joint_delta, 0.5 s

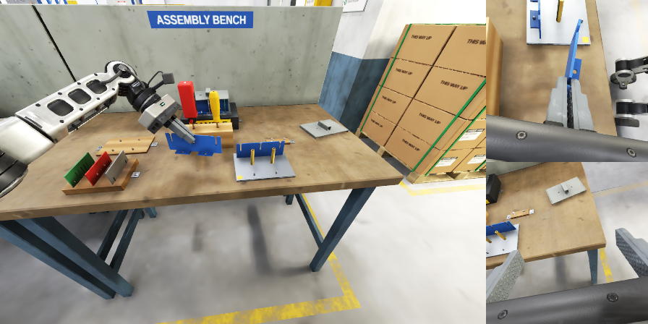R joints 10 71 48 125 -93 94 15, 376 -397 294, 83 15 -54, 17 -98 0, 110. L joints 80 39 -65 63 -64 88 -70, 551 174 113, -5 -69 -72, -100 7 0, 3. Torso joints 338. Base. Camera 126 5 372, 78 4 -63, 5 -100 0

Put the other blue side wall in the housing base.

R500499500500500500500500 L517439479635440362735497 B500500500
